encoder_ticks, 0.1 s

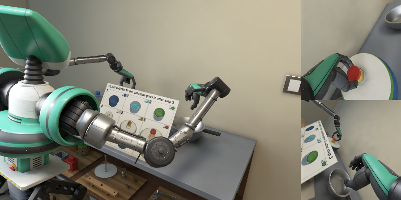R joints 47 61 4 79 105 -87 -47, 526 -421 248, 29 34 -90, 57 69 44, 39, tips 15 20 125, 21 74 125, 4 74 125, -13 75 121, -27 77 109. L joints 109 23 -95 61 93 -58 10, 683 66 169, -1 0 -100, -87 49 1, 46, tips 15 -15 124, 23 -77 125, 6 -75 125, -10 -43 56, -22 -42 51. Torso joints 231. Base. Camera -398 -788 617, 79 50 -35, 55 -84 5
2580,2741,2097,2949,3247,1054,1511,39,15,20,125,21,74,125,4,74,125,-13,75,121,-27,77,109,3284,2311,970,2745,3106,1385,2166,46,15,-15,124,23,-77,125,6,-75,125,-10,-43,56,-22,-42,51,231,0,0,2048

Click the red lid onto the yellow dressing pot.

2580,2740,2096,2949,3247,1054,1511,39,15,20,125,21,74,125,4,74,125,-13,75,121,-28,77,108,3278,2311,969,2747,3102,1390,2168,31,16,-32,122,23,-67,124,6,-68,123,-11,-43,56,-21,-42,51,231,0,0,2048
